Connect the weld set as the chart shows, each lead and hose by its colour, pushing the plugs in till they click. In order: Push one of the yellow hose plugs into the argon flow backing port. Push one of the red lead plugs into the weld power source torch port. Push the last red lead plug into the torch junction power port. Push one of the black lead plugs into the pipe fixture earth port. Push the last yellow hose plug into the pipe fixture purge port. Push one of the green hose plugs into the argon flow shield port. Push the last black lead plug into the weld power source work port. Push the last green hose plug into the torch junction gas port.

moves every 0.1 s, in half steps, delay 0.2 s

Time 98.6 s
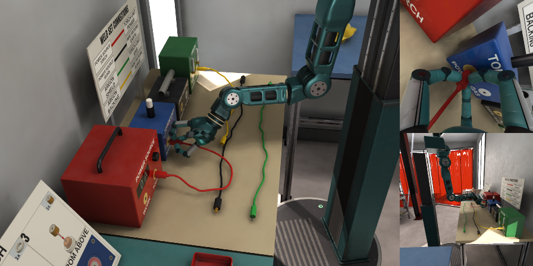C539 R469722521417552518493457590017t500481636i511506635m484509636e581680536

R494500500t500508495i496498499m510491492
R498500501t500503498i499499499m504497497
R506500498t500499500i501500500m499500500
R524502496502498506500t500498500i501501500
R542502493504494511500t500498500i503501500m498501500
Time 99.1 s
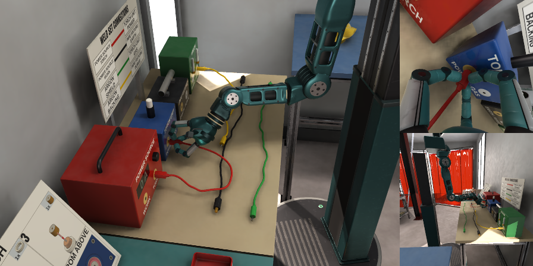C539 R469722521417552519494457590017t500481636i511506635m484509636e581680536

R534498494t500497500i503502500m498501500
R512498498t500504500i501501501m502499500
R496500499501500502500t500506500m504498500
R490502501
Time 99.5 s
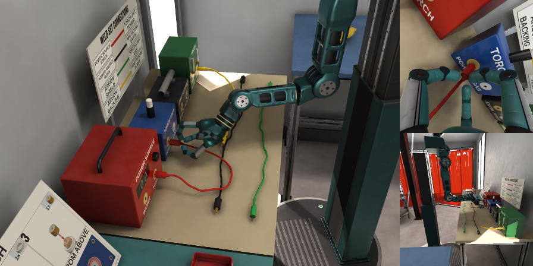C539 R475722519414547517493455589023t500478636i514508635m482511636e588680537

R490500501t500500501m501500500
R491500503t500502499i495497498m503498498
R491498503t500501500i499500500m502499500
R486498503t500502499i498499499m502499499
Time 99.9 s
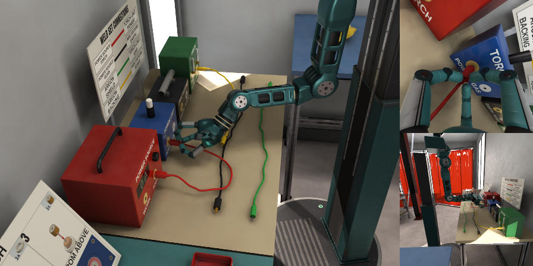C539 R473722520413547517494455589016t500483636i513508636m485509636e587680537

R478498504t500503498i498499498m504498498
R472498506t500503499
R468496505
R464496506
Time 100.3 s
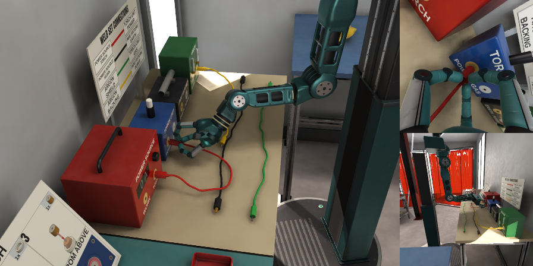C539 R472722520414548517493455589013t500484635i510506634m485508634e584680536

R469498507
hold
Rt500503500
hold
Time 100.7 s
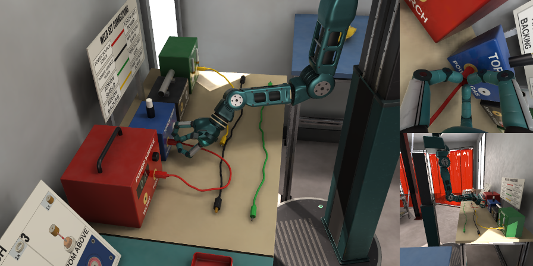C539 R470722520414548517493455589013t500484634i509505634m485508634e583680536

R474498505
R486498503
R496498501t500502500m503498500
R500500500t500501500m501499500
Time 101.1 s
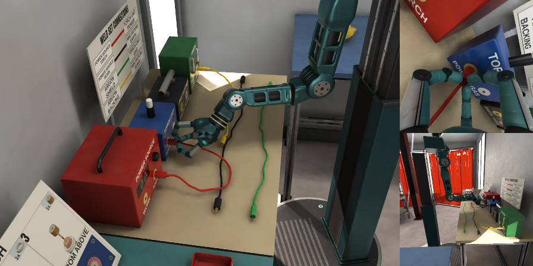C539 R471722520414547517493455589013t500483635i509505634m486508634e583680536

R504500501t500499499m499500499
R512494498t500498499i501501500m498501499
R523486498t500497500i503502501m497502500
R533472503497504497500t500491502i512507502m492505502
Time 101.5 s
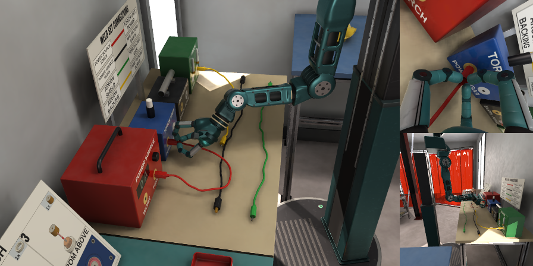C539 R471722520413547518494455589013t500483634i509505634m486508634e585680536

R540462518494512494500i513507502m492505502
R548458545492522490500t500493501m494503502
R554464574493530486500t500497501i505503501
R556474597492538484500
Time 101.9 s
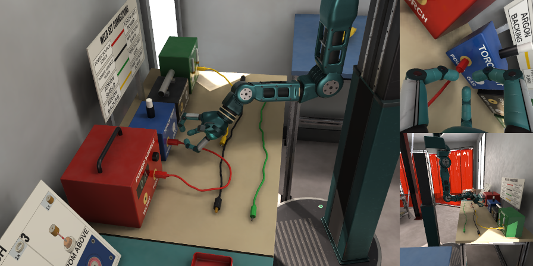C539 R479715522416550521497458591033t500475636i520512635m478512635e591680537

R555482608493546486500
R553490615493550486500
R550492616493550487500
R548496617494552489500
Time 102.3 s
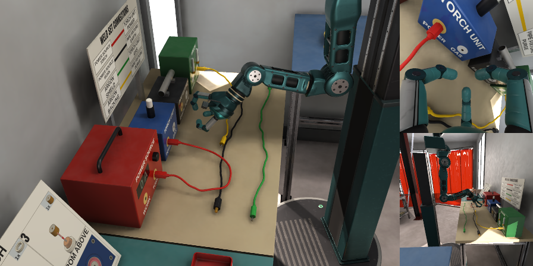C539 R492710546433561542522463590037t500473637i523513636m477513636e600679537

R550500618495554491500
R554504617495554493500
R556508616495552493500
R556510616496552495500
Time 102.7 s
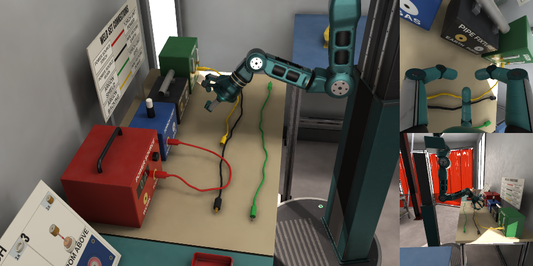C539 R502710568453567557548465581037t500473637i523513636m477513636e601679535

R556512616499552496500
R556516616499552496500
R553518615497552499500
R552522615498550501500
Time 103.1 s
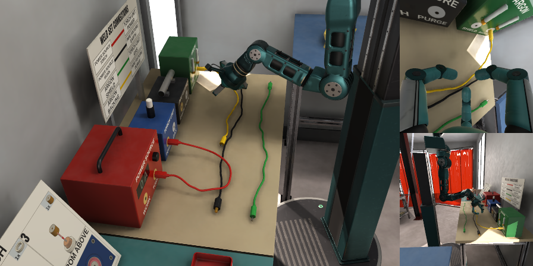C539 R515712592478570568573466559037t500473637i523513636m477513636e598679533

R549528614497546499500
R544534601497538499500
R535538585497532499500
R523542560497522499500
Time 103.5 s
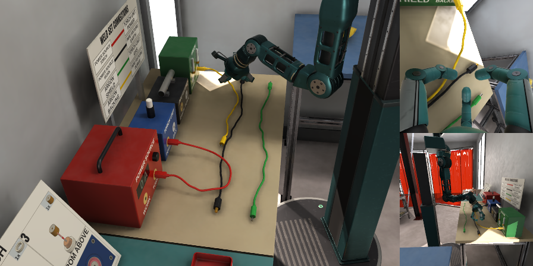C539 R528718617504573569589467530037t500473637i523513636m477513636e588680538

R513540538497514497500
R506526517497506499500
hold
hold
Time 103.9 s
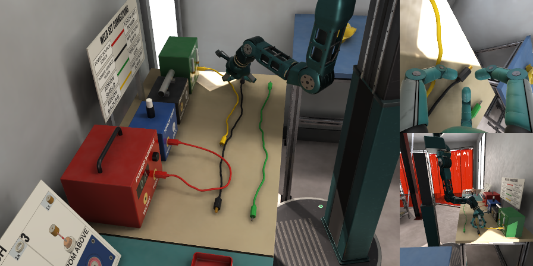C539 R532726626513574566592466520037t500473637i523513636m477513636e584680543

hold
R509508507
R515516514
R514522516
R507524513
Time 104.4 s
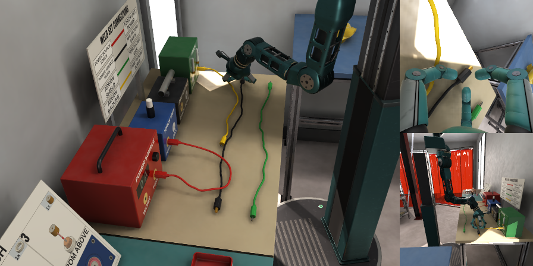C539 R533727627513574566592466520037t500473637i523513636m477513636e585680543

R503520508
R501514504t500504500i498499501m502499501
R501508502500498500500t500506500i496498501m504498501
R500506500i496498500
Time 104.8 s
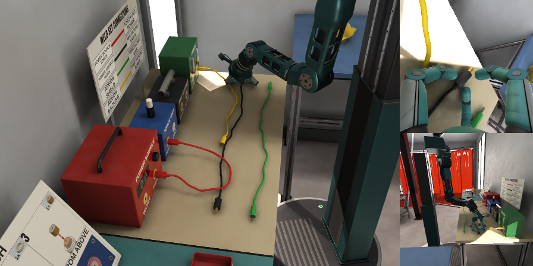C539 R534731630513574566592466520037t500473637i523513636m477513636e584680543

R500506500t500504500i495497500m505497500
R500506500t500503500i495497500m505497500
R500508500t500503500i495497500m505497500
R502508499t500501500i495497500m500500499
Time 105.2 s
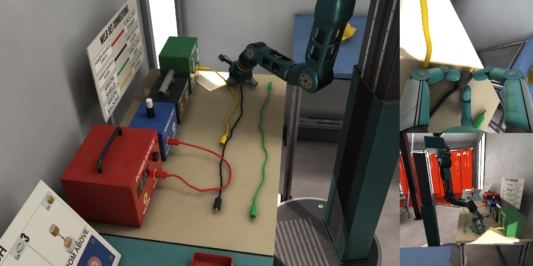C539 R534732630512574566592467521027t500479637i519511637m481511637e584680544

Rt500498500i495497500m499500500
Ri498499500
Rt500503498i497498497m504498498
Rt500505498i495497497m506497497
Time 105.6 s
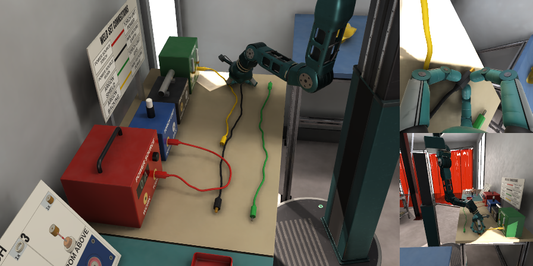C539 R534732630512574566592467521021t500479636i514508637m483510636e584680544

hold
R499508498i495497497m506497497
Rt500505497m506496496
Ri495497497m507496495
Rt500506497i495497497m508495495
hold
Rt500507496i494497497m509495494
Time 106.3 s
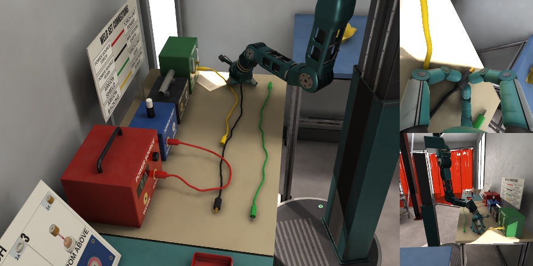C539 R534732630512574566592466521018t500480636i511507634m484509636e584680544

hold
R500506500t500508495i493496497m511494493
R500502500m512493492
R500496500t500509495i493496497
R500486500t500510494i492495497m513492491
R499478498i493496497
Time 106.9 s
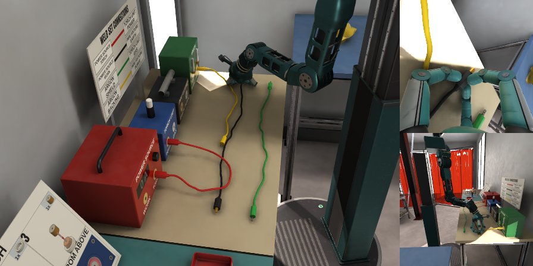C539 R534732630512574566592466521016t500481637i509505632m484509637e584680544

R500468494501496502500t500508495i495497499m511493492
R498462488501490504500t500509495m512493492
R489458474503480503500
R477460459503472503500
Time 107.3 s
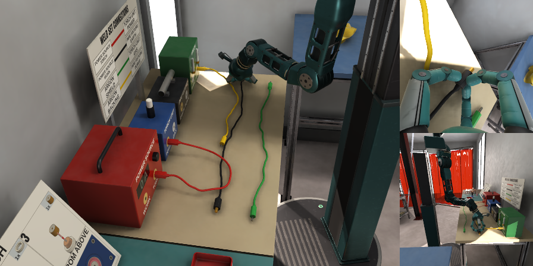C539 R534727629510574566592467523015t500481637i508505632m484509638e585680542

R467466444503462503500
R460472436505456502500t500509494i495497498m512493491
R458478430505452502500
R455484427505452502500t500510493i494496497m514492489
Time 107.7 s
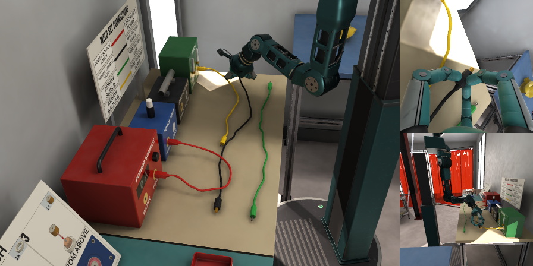C539 R529720622496573568587468539015t500481638i508505632m484509638e588680538

R456490429504452501500t500511492i493496496m515491488
R456494431504452501500t500512492i492495496
R454496431505452502500
R454498431506452504500
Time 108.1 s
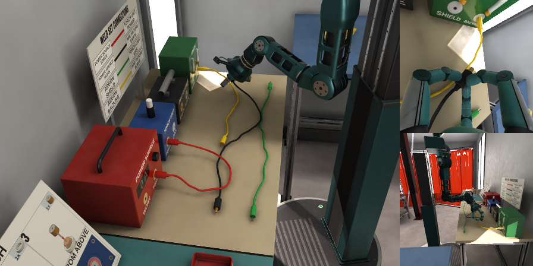C539 R519716606472570566569467565015t500481638i508504632m484509638e593680533

R454502431506452504500
R453504434505452502500
R452506436505452502500i494497498m516491487
R448506438506452504500
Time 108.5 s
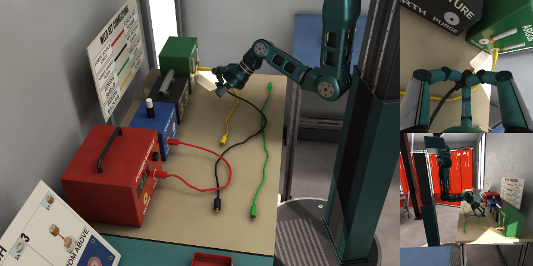C539 R508716590446566553540464585013t500481638i506504631m484509639e595680532

R447510440504452505500t500512491i496498500
R446512443504454505500
R447514451504458505500
R449514463504464505500
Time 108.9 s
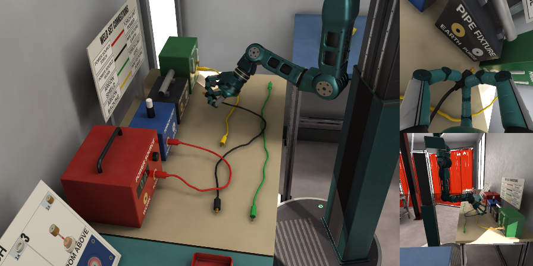C539 R498717578431563537513461591013t500481638i505503630m484509639e593680534

R454514478501474504500
R461514493499482503500
R478508499t500511492i499499503m514491488
R494502500t500510493i500500504m513491489
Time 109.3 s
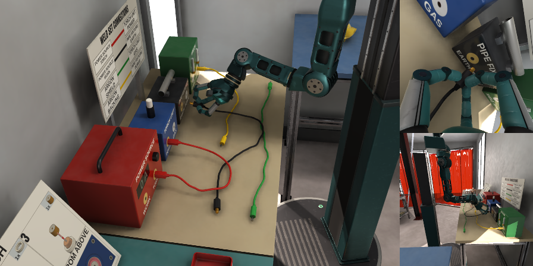C539 R486721569421559518490459591013t500481638i505503630m484509639e584680540

R500500500500500500500t500509493i501501505m512492490
Rm512491490
Rm512491490
Ri500500503m512491489
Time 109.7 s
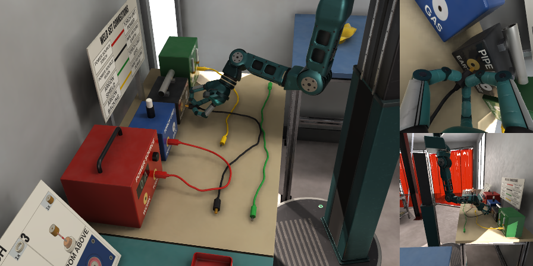C539 R484721569421559516488459591013t500481638i506503631m484509639e583680541

Ri499500502m512491489
Ri498499501m512491489
Rm512491489
Rm512491490
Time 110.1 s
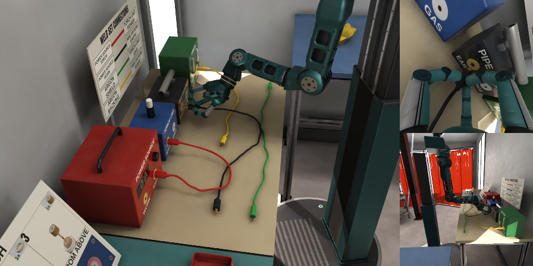C539 R484721569421559516488459591014t500481638i507504632m484509639e583680541

Rm512491490
Rm512491489
Rm512491489
Ri498499500m512491490
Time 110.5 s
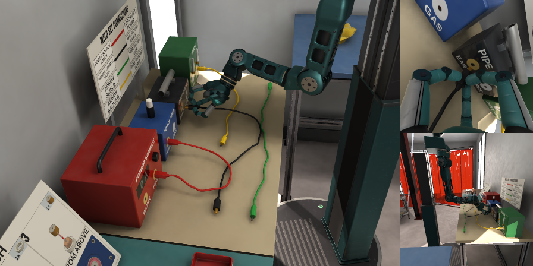C539 R484721569421559516488459591014t500481638i507504633m484509639e583680541

R497498499499502498500m512491490
R492498496500504494500m512491490
R490496495499504492500m512491490
R490496495497504492500m512491490
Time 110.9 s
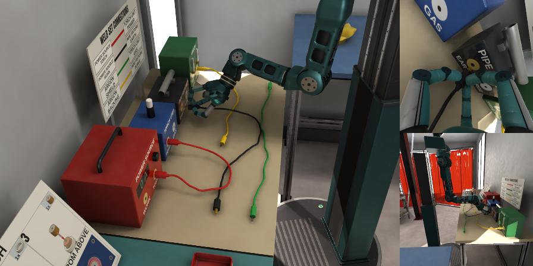C539 R483721569421560516488460591014t500481638i507504633m484509638e583680541

R491502499498504494500m511491490
R491506505m511491490
R492506507m511491490
R494504506m511491490
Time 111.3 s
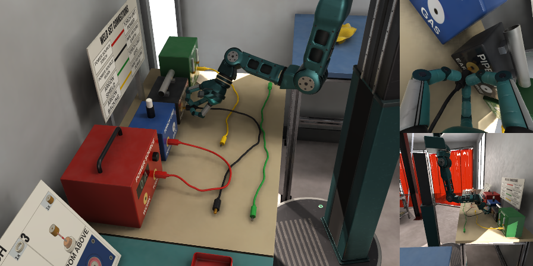C539 R481722569425564518489461591014t500481638i507504633m484509638e580679542

R491502503m511491490
R486498503t500511492i497498498m512490489
R485496501t500512491i496498498m514489488
Rt500513491i495497497m514489488
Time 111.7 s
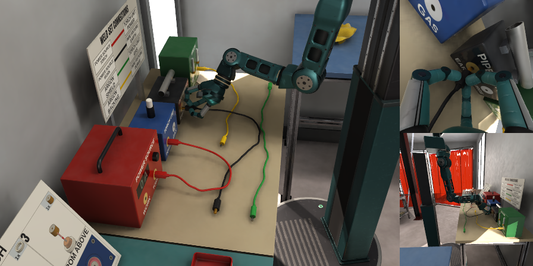C539 R480722569425564518489461592014t500480638i506504632m484509638e579679543

R488498502i495497498m514489488
Rm514489488
Rm514489488
R500496500m514489489
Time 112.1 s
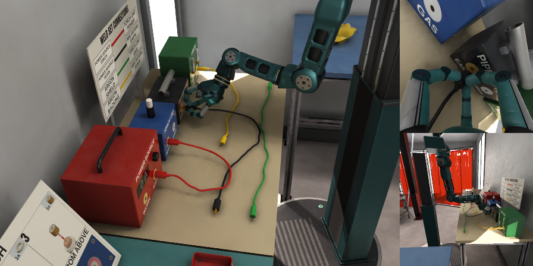C539 R480722569426564518489461592014t500480638i506504632m484509637e578679543

R510496499501500504500m514488489
R509498497502498506500t500512492i497498499m512489490
R503494497501498510500t500510493i499499501m510491492
R497490499503498514500i499499500m510491491
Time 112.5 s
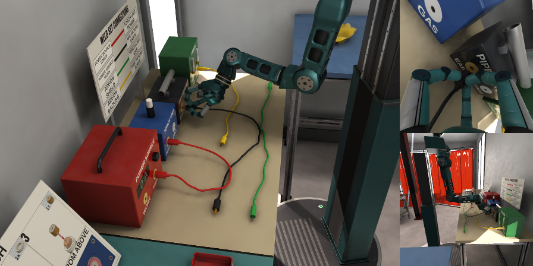C539 R481722569424562518489460591014t500480638i506504632m484509638e581679542

R496490499503496514500t500511492m510490491
R497494497501498510500m510490492
R497498499m510490492
R497500499500500500500m510490492
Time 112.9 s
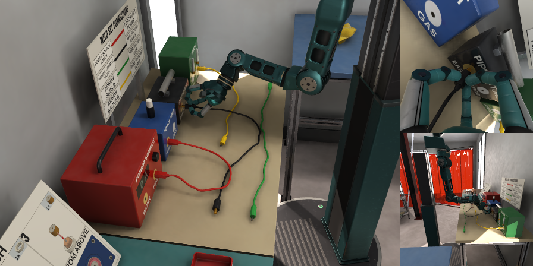C539 R480720569418555517491458590014t500480638i506504633m484509638e582680541

Rm510490491
R500498500t500512491i497498498m512489490
R506500500t500512492i498498499m511490491
R512500498t500511493i499499500m510490492
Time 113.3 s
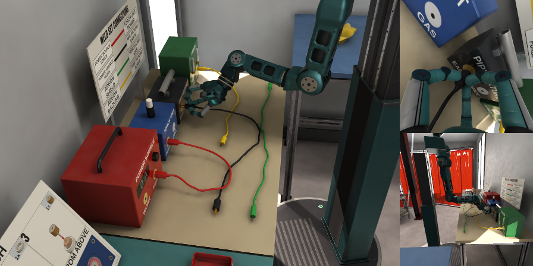C539 R480720569418555517491458590014t500480638i506504633m484509638e582680541

R509502497501500502500m510490492
R504502499t500511492m510490492
R500504500501500502500m510490492
R497504503501502502500i499499500m510490492
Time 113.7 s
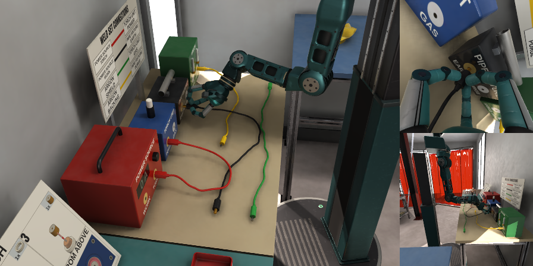C539 R482720568418554517491458590014t500480638i506504633m484509638e584680540

R495504504m510490492
R493506505m510490492
R494506506m510490492
R492506507m510490492
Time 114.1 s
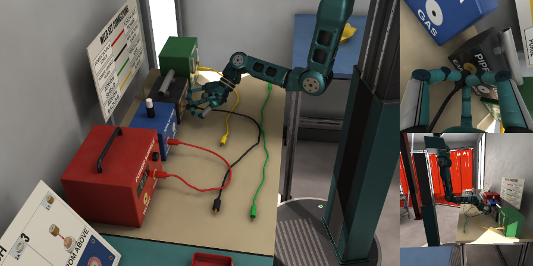C539 R481721569418554518492457590014t500480638i506504633m484509638e584680540

R489500504m509490492
R487496500m509490492
Ri499498500m510489492
R492498501t500513491i497497498m511489491
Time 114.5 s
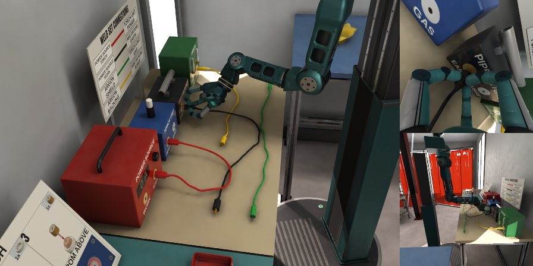C539 R479721570418554518492457590014t500480638i507504633m484509638e582680541

Ri496497497m512488490
Rt500513490i495496496m513487489
Ri495496496m513487489
Rt500511492i496497497m511491492
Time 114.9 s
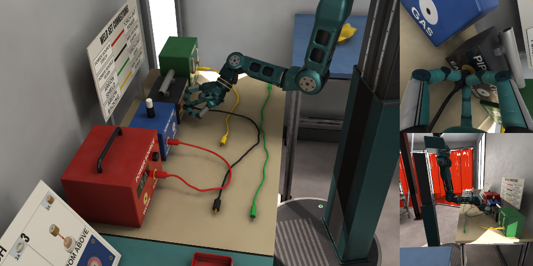C539 R479721570418554518492457590014t500480638i506504633m484509638e581680542

R498498501t500504497i498499499m504496497
R504500499501498502500t500499500i501500500m499500500
R521504495501498508500i501501500
R543508489503496514500t500498500i502501500m498501500
R537506491502498512500t500497500i503502501m498501500
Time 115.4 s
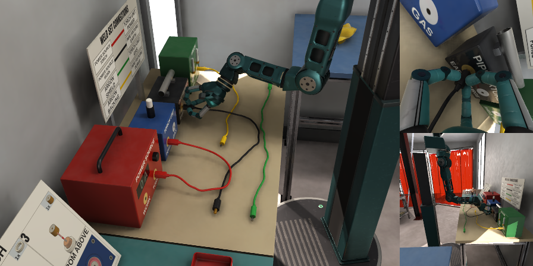C539 R480721570416552518493457590016t500479638i507504633m483510638e583680541

R514500497t500505498i506503504m504498498
R496500501501500502500t500506497i503502502m505497497
R492502501t500504499i503502503m503498499
R490502501t500502499i500500501m502499499
